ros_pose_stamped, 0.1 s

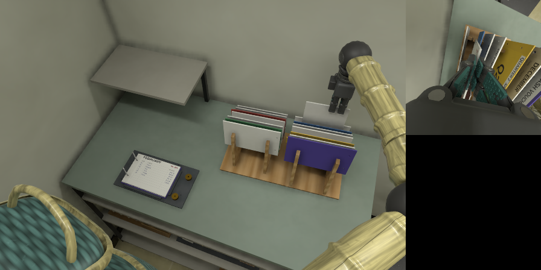R 926 -344 301, 0 0 -100, -100 -5 0, 3. Base. Camera 91 -293 1213, 51 31 -80, 39 -92 -11
pose: {position: {x: 0.9259, y: -0.3438, z: 0.3007}, orientation: {x: 0.726, y: -0.687, z: -0.001, w: 0.000}}
gripper: {position: 0.0035}
base: {forward: 0.0000, left: 0.0000, turn_left: 0.000}

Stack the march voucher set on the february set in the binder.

pose: {position: {x: 0.9274, y: -0.3445, z: 0.3290}, orientation: {x: 0.726, y: -0.687, z: -0.001, w: 0.000}}
gripper: {position: 0.0000}
